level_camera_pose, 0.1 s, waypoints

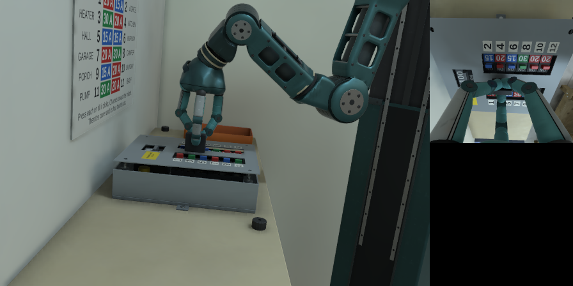R -19 191 867, -3 100 -3, 85 1 -52, 5, tips 0 -6 147, 5 3 151, -17 10 153. Base. Camera 300, 2 23 97, 100 -10 0
R495548467497600497585501448005t500500500i500500500m500500500 B500500500

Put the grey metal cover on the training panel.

R495547467497600496585501448033t500521485i467480465m540477465
